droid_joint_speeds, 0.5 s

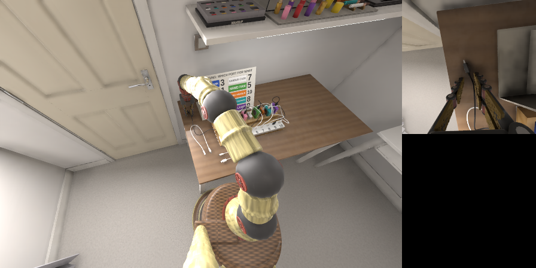R joints -24 28 46 46 0 60 -169, 685 287 32, 0 -1 -100, 22 -98 1, 27. Torso joints 120. Base. Camera 46 195 815, 51 0 -86, 1 -100 0

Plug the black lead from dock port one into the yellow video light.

[0.00, 0.12, -0.06, -0.08, 0.00, 0.02, -0.02, 0.80, 0.000, 0.000, 0.000, 0.000]
